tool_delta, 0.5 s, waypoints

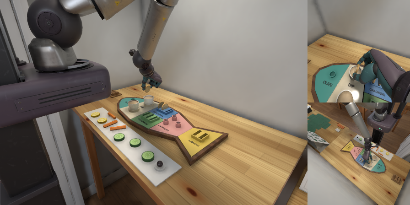R -37 286 849, -31 87 37, 76 0 65, 19, tips 15 22 124, 15 69 125, 6 44 64, -10 43 56, -22 42 51. Base. Camera 413, -1 40 91, 100 2 0

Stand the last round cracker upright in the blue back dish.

R365516444499511501485t501507499i501492498m500500500r500499500l500500500 B500500500
